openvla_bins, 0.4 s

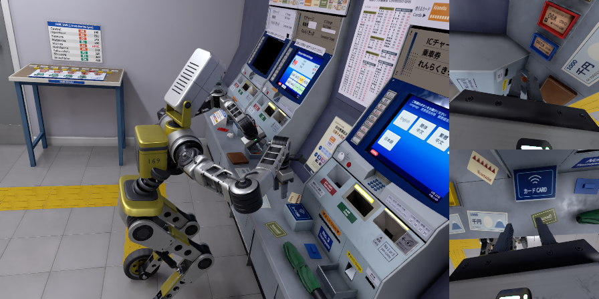R 214 162 1185, 8 86 51, 36 46 -81, 47. L 177 -8 1544, 39 51 76, -82 57 3, 12. Base. Camera 778, 11 -89 -44

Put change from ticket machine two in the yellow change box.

128 128 128 128 128 128 110 126 119 151 99 89 100 93 128 128 128
